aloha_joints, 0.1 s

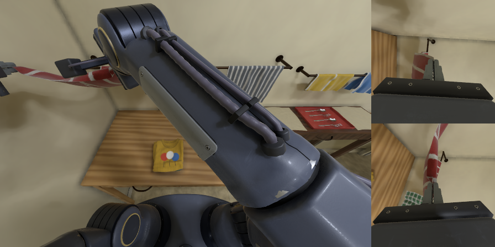R joints -106 32 -67 75 13 43 -92, 387 191 1443, 68 57 -46, 31 35 88, 2. L joints -5 -28 -15 92 -27 38 84, 383 480 1445, 90 29 -32, 33 3 94, 2. Torso joints 586. Base. Head 0 49. Camera 49 2 1597, 66 0 -75, 0 -100 0
[-0.096, -0.485, -0.262, 1.605, -0.463, 0.668, 1.461, 0.02, -1.854, 0.560, -1.169, 1.301, 0.221, 0.744, -1.607, 0.02, 0.586, 0.000, 0.000, 0.000, 0.000, 0.851]

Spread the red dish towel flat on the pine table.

[-0.156, -0.498, -0.259, 1.505, -0.434, 0.812, 1.416, 0.00, -1.875, 0.544, -1.187, 1.227, 0.213, 0.842, -1.571, 0.00, 0.586, 0.000, 0.000, 0.000, -0.002, 0.851]
